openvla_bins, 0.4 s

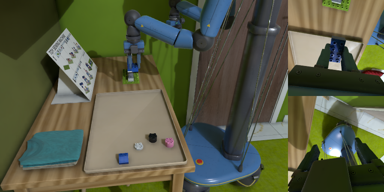R 189 -370 1426, 2 86 51, 78 -33 53, 94. L -46 -150 1081, 2 86 50, 100 -6 7, 30. Base. Camera 574, -2 -86 -51

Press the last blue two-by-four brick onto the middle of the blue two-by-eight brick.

128 128 128 128 128 128 255 114 85 188 129 127 129 4 128 128 128
